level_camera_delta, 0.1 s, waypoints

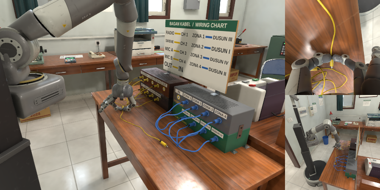R -115 490 989, -7 99 14, -100 -7 1, 1, tips 0 -15 157, 30 120 161, 0 10 159, -30 120 161. Base. Camera 494, 0 37 93, 100 0 0

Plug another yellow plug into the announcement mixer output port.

R495490499499501500499t500503499i500490507m500495498r500490507 B500500500
